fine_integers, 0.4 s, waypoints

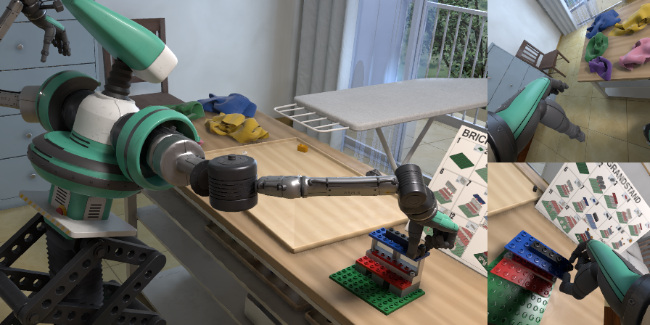R 359 -765 90, 2 -1 -100, 99 -11 2, 12, tips 18 28 107, 18 66 108, 6 44 73, -10 41 63, -21 39 58. L 196 471 289, -2 0 -100, -90 -43 2, 96, tips 15 12 123, 21 -106 124, 4 -106 125, -13 -107 122, -28 -104 102. Base. Camera -658 -1230 719, 66 65 -39, 72 -70 5
35872,-76479,9025,23214,20807,144,1193,1762,2778,10673,1763,6592,10775,644,4350,7334,-980,4102,6324,-2129,3926,5820,19618,47073,28918,26472,-16791,-296,9600,1510,1201,12308,2106,-10569,12422,400,-10624,12529,-1251,-10688,12155,-2813,-10444,10218,0,0,0

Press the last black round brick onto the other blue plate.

35806,-76528,11687,23214,20804,145,1173,1784,2799,10672,1821,6606,10773,644,4364,7401,-980,4008,6593,-2153,3959,5909,19620,47070,28912,26472,-16789,-296,9600,1510,1201,12308,2105,-10569,12422,400,-10624,12529,-1251,-10688,12155,-2813,-10444,10218,4,8,0
